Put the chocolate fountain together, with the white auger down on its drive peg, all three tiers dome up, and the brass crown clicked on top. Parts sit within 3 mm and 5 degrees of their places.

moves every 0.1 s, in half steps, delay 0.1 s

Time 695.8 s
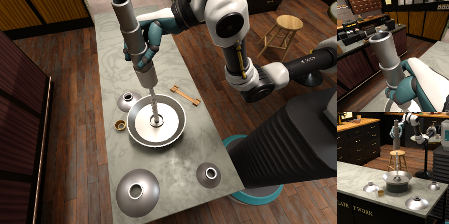C560 R474568328455574451426500567027t516526624i523564624m506572625r490544556l478542551e563597333

R506504501502498499500
hold
Rt500527490
hold
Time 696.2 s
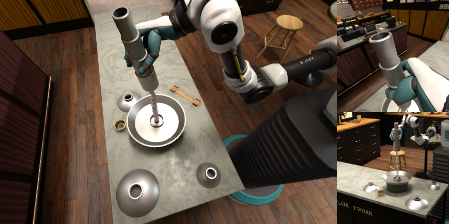C560 R474571328456575451425500567027t516526624i523564624m506572625r490544556l478542551e563598333

hold
hold
R504494499
hold
hold
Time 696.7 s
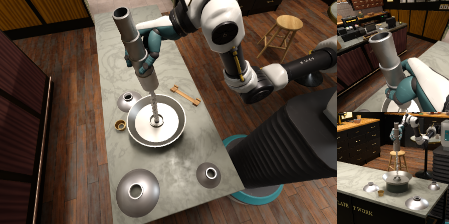C560 R474571328456575451425500566027t515526624i523564624m506572625r490544556l478542551e563598333

hold
R502500496506500498500
R501510494509500496500
R503522493
R502526496
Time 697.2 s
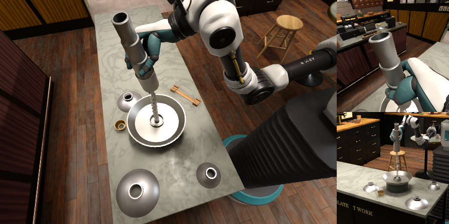C560 R473573328457577453425499566027t515526624i523564624m506572625r490544556l478542551e563599332

R502528496
R499524496
R501524494
R503524498
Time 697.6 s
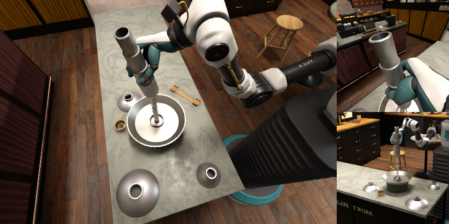C560 R473581327457578453425499566027t515526624i523564624m506572625r490544556l478542551e565604332

R508522504498500504500
R514518510493500507500
R517518515488500511500
R521522517486500512500
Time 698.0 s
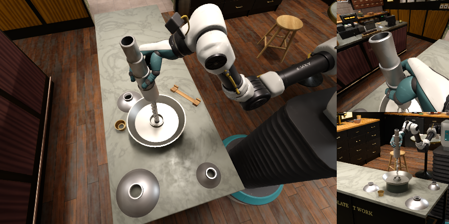C560 R474586328454573450425499567027t515526624i523564624m506572625r490544556l478542551e568612334

R521534517486500514500
R521546517487500513500
R515564512491500508500
R508572504
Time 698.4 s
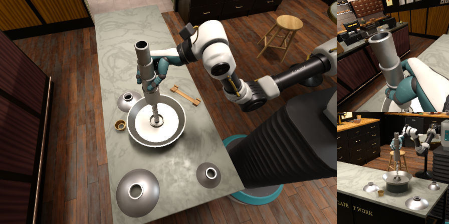C560 R477594331449565444426498567027t515526624i523564624m506572625r490544556l478542551e572622338

R504578499
R503578498
R504578499
R504578499
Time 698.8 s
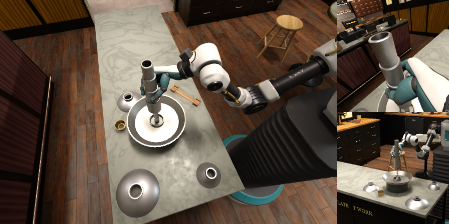C560 R477612331448564443426499567027t515526624i523564624m506572625r490544556l478542551e582635342

R504580499
R504578499
R504568499
R503556501
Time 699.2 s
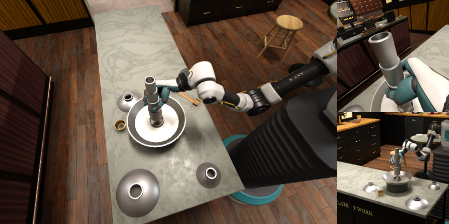C560 R477627331448564444425499567027t515526624i523564624m506572625r490544556l478542551e587640343

R503542501
R503532501
R504526499t499527491i499490497
R504522499
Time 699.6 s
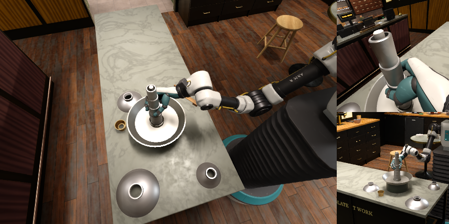C560 R477636332448564443425499567027t515526624i523564624m506572625r490544556l478542551e592644344

R504512499
hold
hold
R503500498500500500500t499521494i499493498m500489497
Rt500507498i500497499m500496499
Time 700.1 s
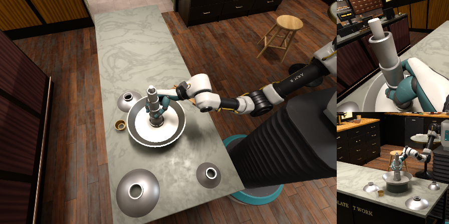C560 R477639332448564443426499567027t515526624i523563624m506572625r490544556l478542551e593645345

Rt500499500i500501500m500501500
Rt500497500i500503500m500503500
Rt500496500i500505500m500505500
Rt499485500i500518501m500515500r500498504l500498504
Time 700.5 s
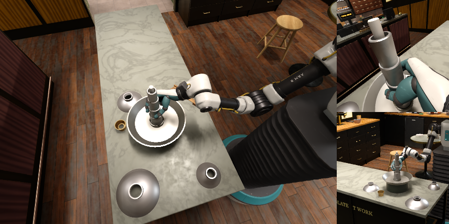C560 R477639332448564443426499567032t516523624i524566624m507574625r490544556l478542551e593645345

R502496499m500511500r500499504l500499503
Rt500491500m500503500r500499504l501498505
Rl501500503
Rr500497505l500500503
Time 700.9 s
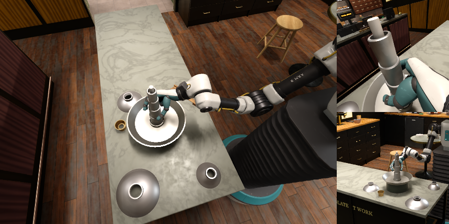C560 R477639332448564443426499567059t515510624i524583626m507585625r490542560l478540555e593645345

R504496499t500496500i500505500m500504500r500498504l500500502
R515492512t500492500i500509500m500509500r500498504
R529488529r500500503l500500501
R547482548l500500501
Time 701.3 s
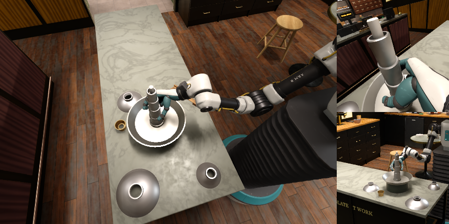C560 R478639332448564443426499567067t515506624i524588626m507588625r490540565l478540558e593646346

R558480558501500502500
R562480557503494505500r500501500
R565480543508488509500l501499501
R576484509513480516500
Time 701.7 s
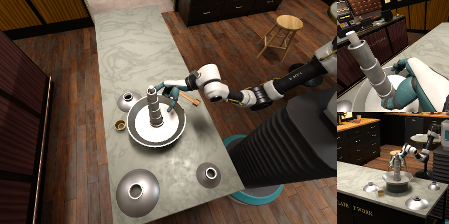C560 R487636343448564444425497566076t515502624i524592626m507592625r490540566l478540559e600650357

R586490474514474517500
R592496443511470517500
R589498431510470515500
R580502425509470513500
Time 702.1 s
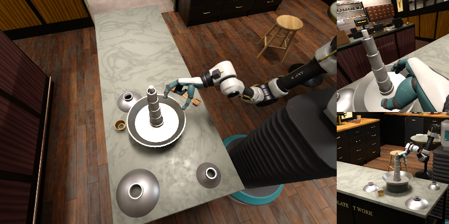C560 R503635341450563441417484553076t515501624i524592626m507592625r490540566l479539560e613656362

R565504428508472509500
R538508438506478506500
R514508452506484501500
R501506473503490501500
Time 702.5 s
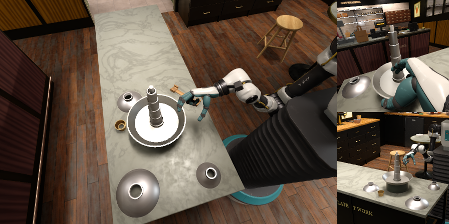C560 R516636327457564436410475536076t515501624i524592626m507592625r490540566l479539560e624659351

R499500488
hold
hold
hold
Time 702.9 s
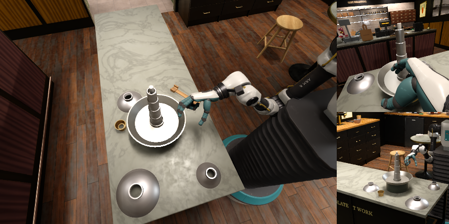C560 R516637324459564435409475532076t515501624i524592626m507592625r490540566l479539560e624659348

B500498504
B502494516
B505488533
B507481549
